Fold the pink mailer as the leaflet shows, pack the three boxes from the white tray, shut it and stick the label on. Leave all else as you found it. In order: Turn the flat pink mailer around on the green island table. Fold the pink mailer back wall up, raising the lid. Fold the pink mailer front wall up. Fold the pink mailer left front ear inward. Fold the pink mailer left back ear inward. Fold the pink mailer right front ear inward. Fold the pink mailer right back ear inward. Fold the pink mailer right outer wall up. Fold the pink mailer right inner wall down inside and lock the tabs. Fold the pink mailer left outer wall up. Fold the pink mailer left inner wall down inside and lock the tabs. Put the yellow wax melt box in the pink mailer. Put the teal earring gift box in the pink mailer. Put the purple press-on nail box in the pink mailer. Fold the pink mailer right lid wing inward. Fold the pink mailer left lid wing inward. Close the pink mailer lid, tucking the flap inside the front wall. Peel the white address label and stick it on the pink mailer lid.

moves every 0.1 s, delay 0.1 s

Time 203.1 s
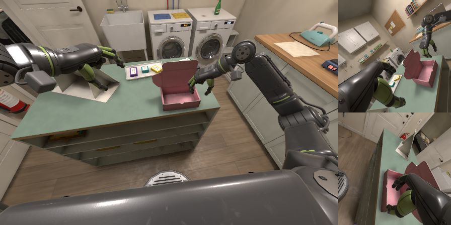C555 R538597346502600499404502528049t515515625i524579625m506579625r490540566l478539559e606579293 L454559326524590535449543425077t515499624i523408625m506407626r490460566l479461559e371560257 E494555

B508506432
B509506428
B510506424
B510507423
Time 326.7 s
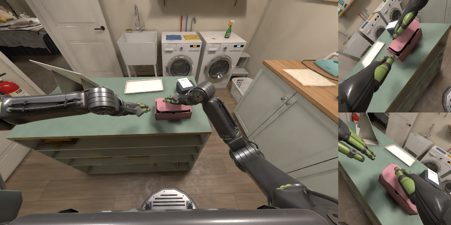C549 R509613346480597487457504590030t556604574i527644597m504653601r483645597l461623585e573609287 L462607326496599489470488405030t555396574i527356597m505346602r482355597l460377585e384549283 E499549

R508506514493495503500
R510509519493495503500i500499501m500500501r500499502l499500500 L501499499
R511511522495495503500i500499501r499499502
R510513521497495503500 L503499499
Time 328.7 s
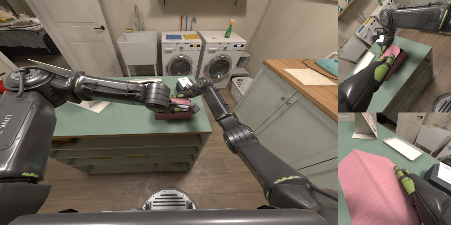C549 R516630373473591469444512582029t556604574i526643597m504653602r483645597l460622587e566597298 L502603323496599488471488405030t555396574i527356597m505346602r482355597l460377585e419544307 E499549

Rt494501502
Ri500497503 L499498498
Rl500502497
Rt495500502i500498503l500502496 L500499499
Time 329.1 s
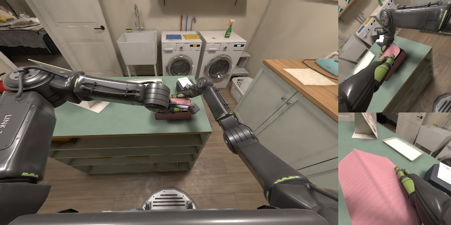C549 R516630373473591469445512582029t554605574i526644597m504653602r483645597l460622587e566597298 L502602323496599488471488405030t555396574i527356597m505346602r482355597l460377585e419544307 E499549

Rl500502496
Rt496500502i501498503l500502496
Ri501498502l499502495 L500501499
Rt496500502i500497504l499503494 L500504500
Rt497500502l499503493 L500508501
Ri500498502l499504493 L500512501
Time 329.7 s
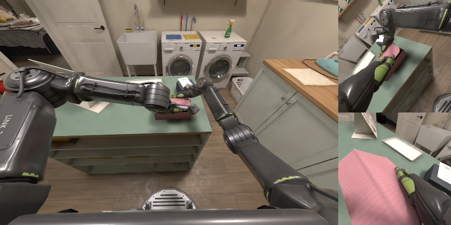C549 R516630373473591469445512582029t554605574i527645596m504653602r483645597l460623585e566597298 L502604324496599489470488405030t555396574i527356597m505346602r482355597l460377585e419545307 E499549

Ri500497504l499502496 L500515503
Rt498500502l500499502 L499516505
R500505496498500498500i500497503l500498503 L499515508
Rt498499502l501497504 L499513510
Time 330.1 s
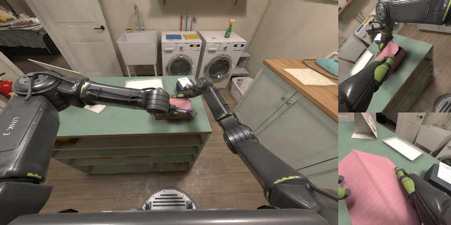C549 R516630373473591469445512583030t555604575i527645596m504653602r483645597l460625582e565597298 L501611326496599488470488405030t555396574i527356597m505346602r482355597l460377585e419550308 E499549

Rt496500502l501498503 L499510513
R500504496t499499502i499496504 L499509514m499500500
Rt499499502 L499506513
L499503510m498498498
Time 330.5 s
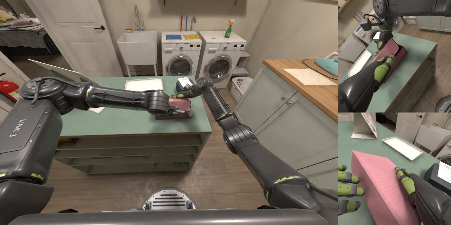C549 R516631373473591468445513583029t555604575i527643597m504653602r483645597l460623585e565597298 L501615332496599489470488405029t555396574i527356597m506349604r483356598l460377585e419552308 E499549

Ri499496504 L499501506m498497497
Lr499499499
L499500502m498497496
Ri500497503
